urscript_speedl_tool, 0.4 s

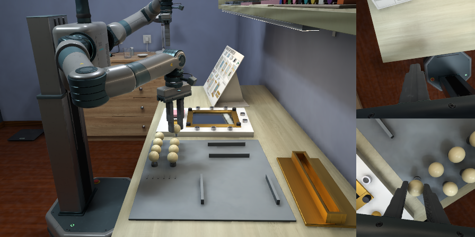R -22 438 1047, 0 100 0, -76 1 -65, 34. L -65 210 1750, 0 100 0, -5 0 -100, 0. Base. Camera 512, -1 36 93, 100 3 0

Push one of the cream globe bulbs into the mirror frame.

speedl(in_tool([-0.048, -0.201, -0.047, 0.00, 0.00, 0.00]), a=5) # right
rq_move(205) # right
speedl(in_tool([0.000, 0.000, 0.000, 0.00, 0.00, 0.00]), a=5) # left
rq_move(255) # left
set_base([0.000, 0.000, 0.000])
